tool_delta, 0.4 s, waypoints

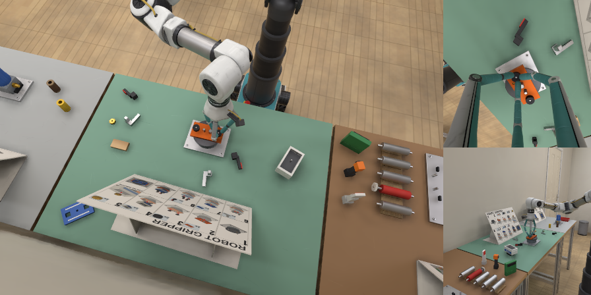R 5 794 392, 0 100 0, -96 0 -29, 14, tips 0 -15 198, 8 8 198, -10 8 199. Base. Camera 875, 2 92 39, 100 -2 0

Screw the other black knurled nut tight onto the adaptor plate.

R500498502500500578486t500507498i494493497m511492496 B500500500
